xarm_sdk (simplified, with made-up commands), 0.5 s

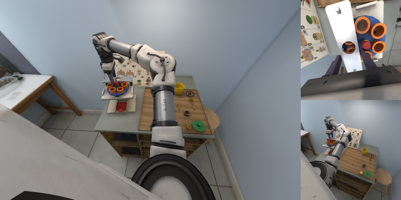R 641 481 1006, 0 1 -100, -88 -48 0, 60. Base. Camera 242 33 1400, 61 28 -74, 41 -91 0
arm.set_servo_cartesian([640.8, 480.7, 1005.6, -179.9, 0.5, -61.5])
arm.set_gripper_position(461)
base.move(0.0, 0.0, 0.0)

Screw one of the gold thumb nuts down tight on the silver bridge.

arm.set_servo_cartesian([661.9, 427.5, 1051.5, -179.8, 0.5, -47.3])
